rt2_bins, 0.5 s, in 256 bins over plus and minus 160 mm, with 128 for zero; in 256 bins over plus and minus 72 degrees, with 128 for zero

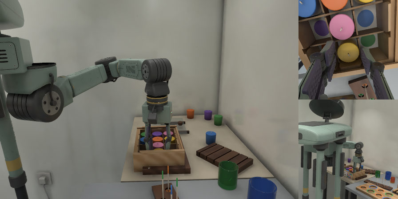R 554 -114 65, 0 0 -100, 81 -59 0, 44. Base. Camera 301 -653 386, 37 89 -26, 92 -40 -4

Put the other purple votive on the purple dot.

0 158 149 157 128 128 128 146 128 128 128
